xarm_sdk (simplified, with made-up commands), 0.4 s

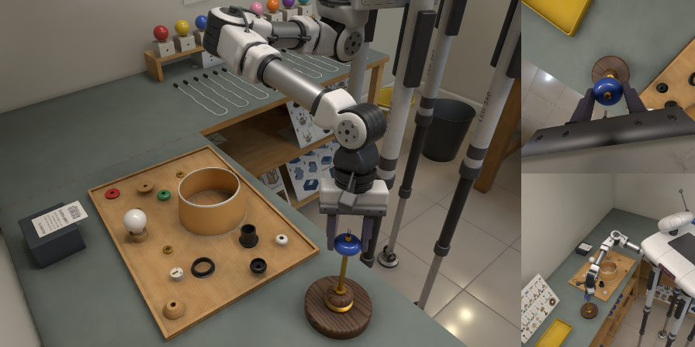R 367 536 206, 5 20 -98, 97 -23 0, 49. Base. Camera 580 1016 762, -10 -78 -61, -99 14 -3
arm.set_servo_cartesian([367.0, 536.4, 205.5, -180.0, -12.1, 76.7])
arm.set_gripper_position(376)
base.move(0.0, 0.0, 0.0)

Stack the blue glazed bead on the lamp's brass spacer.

arm.set_servo_cartesian([366.6, 535.2, 179.7, -180.3, -30.0, 76.8])
arm.set_gripper_position(330)
base.move(-0.2, 0.1, 0.0)
